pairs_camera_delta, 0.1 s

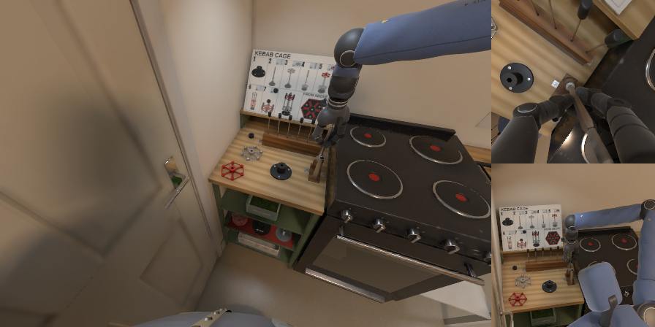R 329 -87 772, 11 63 77, 98 -22 4, 0, tips 0 -11 175, 15 12 178, -15 -1 172. Base. Camera 655, 0 -70 -71

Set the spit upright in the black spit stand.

position x=-7 y=-29 z=-31 rotation rx=+0.0 ry=+0.2 rz=+0.2 thumb thumb_x=+0 thumb_y=+13 thumb_z=-6 index index_x=+0 index_y=-17 index_z=-7 middle middle_x=+0 middle_y=-2 middle_z=+0 | base forward=+0 left=+0 turn_left=+0.0
